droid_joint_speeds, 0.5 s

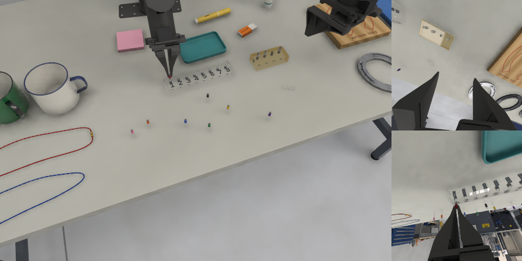R joints 6 -8 133 18 91 1, 388 -267 51, 59 5 -80, -8 100 0, 5. L joints 27 23 75 79 91 54, 366 107 127, 6 0 -100, -44 90 -3, 75. Camera 895 -267 607, -51 6 -86, 15 99 -1

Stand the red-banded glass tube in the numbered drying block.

[0.00, 0.08, 0.00, -0.03, 0.00, 0.00, 0.73, 0.00, 0.00, 0.00, 0.00, 0.00, 0.00, 0.00]
